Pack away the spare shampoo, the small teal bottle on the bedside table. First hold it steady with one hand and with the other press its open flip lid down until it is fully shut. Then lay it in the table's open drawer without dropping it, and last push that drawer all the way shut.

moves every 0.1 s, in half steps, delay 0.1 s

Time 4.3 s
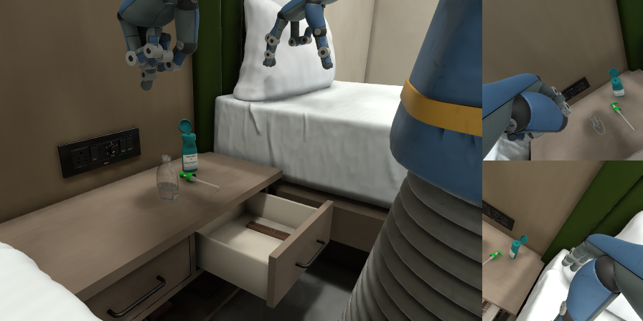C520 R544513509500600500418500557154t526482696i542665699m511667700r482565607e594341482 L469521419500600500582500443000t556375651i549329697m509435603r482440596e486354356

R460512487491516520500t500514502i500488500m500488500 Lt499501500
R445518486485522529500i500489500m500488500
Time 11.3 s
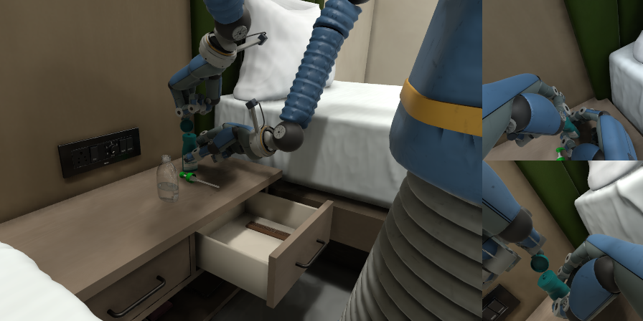C520 R467581496409542496496500600028t526546698i541599699m511601699r482567592e575463481 L478558485506599512582502443000t555376652i550329697m509435603r482439595e483426371

Rr500502498 L528500436i500495496
L523510449i500499498
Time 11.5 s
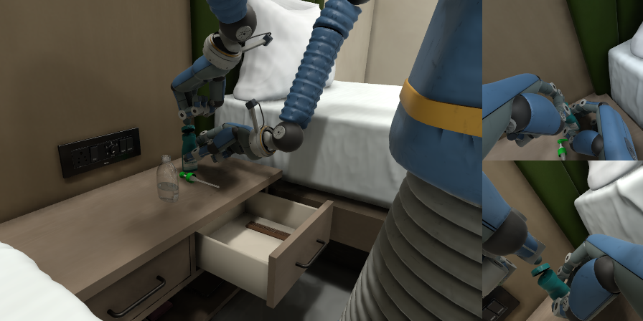C520 R467582496409542496496500600028t526546698i542599699m511601699r482568591e575463481 L480557480506599512582502443000t555376651i550325694m509435603r482439595e480424369

L518518464
L508524477i500501500
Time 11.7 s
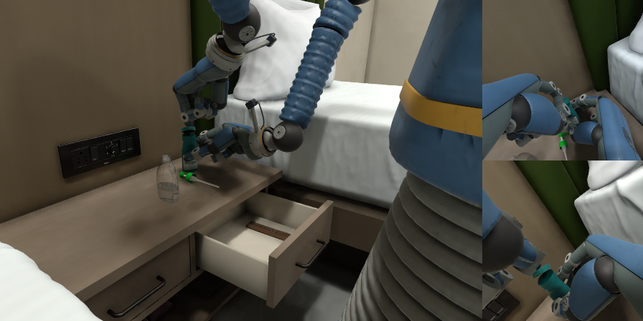C520 R467582496409542496496500600028t526546698i542599699m511601699r482569590e575463481 L482559476506599512582502443000t555376651i550324693m509435603r482439595e478422367

L505528487
L503528491
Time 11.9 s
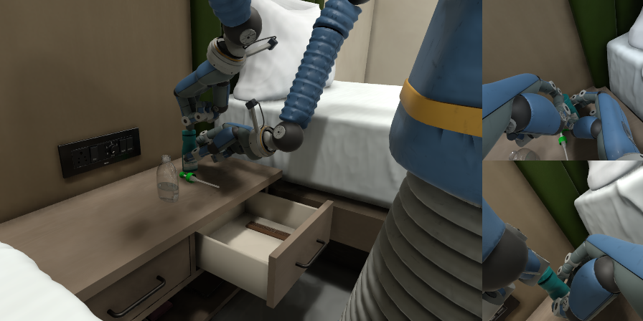C520 R467582496409542496496500600028t526546698i542599699m511601699r482569590e575463481 L483561474507599511582501443000t555376651i550324693m509435603r482439595e478423367

L505528491i500501501
R501496498 L505528491
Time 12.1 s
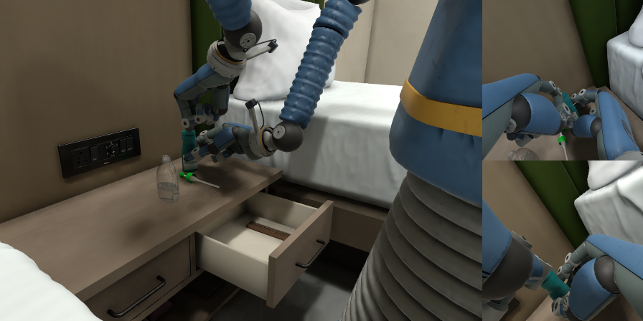C520 R467582496409542496496500600028t527547698i542600700m511601699r482569590e575463481 L483562475506599512582502443000t555376651i551323692m509435603r482439595e478424367

hold
Ri499493498 Li499505502
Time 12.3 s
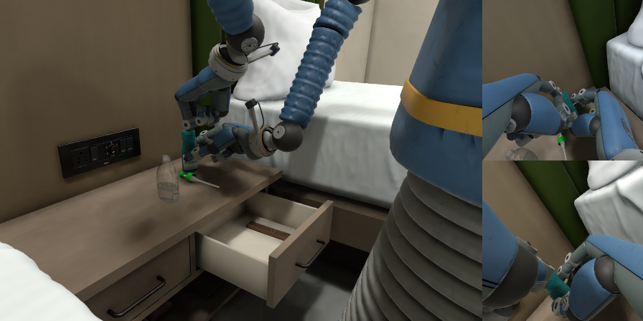C520 R467582496409542496496500600028t527547698i542601700m511601699r482569590e575463481 L483563475505599514582504443000t555376651i551321692m509435603r482439595e479426367

Li498506503
Li498506503
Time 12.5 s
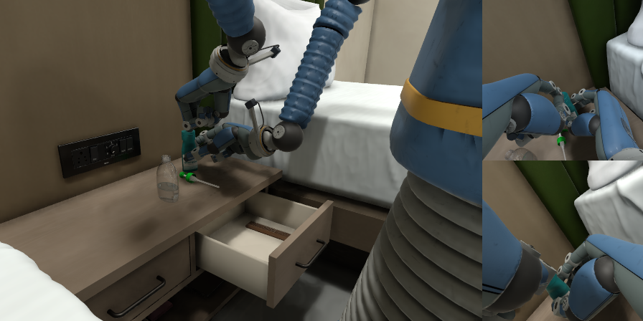C520 R467582496409542496496500600028t527547698i542601700m511601699r482569590e575463481 L483563475504599515582505443000t555376651i551321692m509435603r482439595e479426367

Li498507503
L502510490
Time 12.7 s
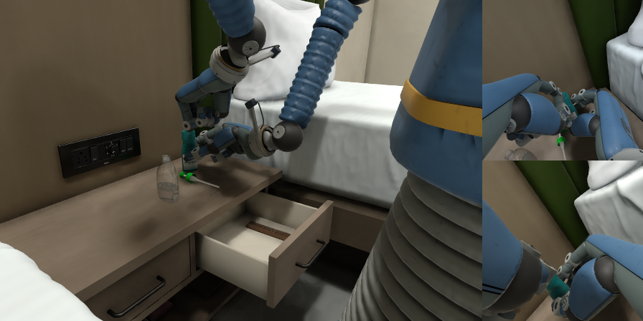C520 R467582496409542496496500600028t527547698i542601700m511601699r482569590e575463481 L483563475504599515582506443000t555376651i551322692m509435603r482439595e479426367

L501488492i498507503
L499460491
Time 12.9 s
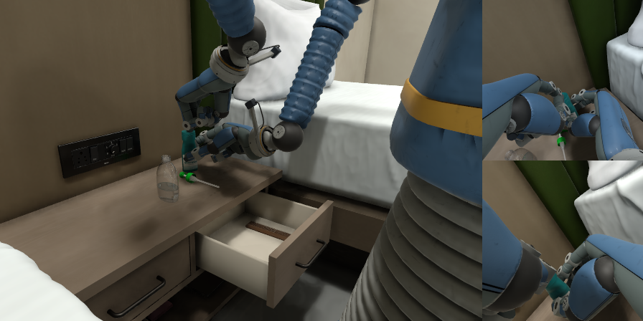C520 R467582496409542496496500600028t527547698i542600700m511601699r482569590e575463481 L483563475504599515582506443000t555376651i550323693m509435603r482439595e479426367

L491424484i499506502e473444486
R501492498 L479398471e461420477
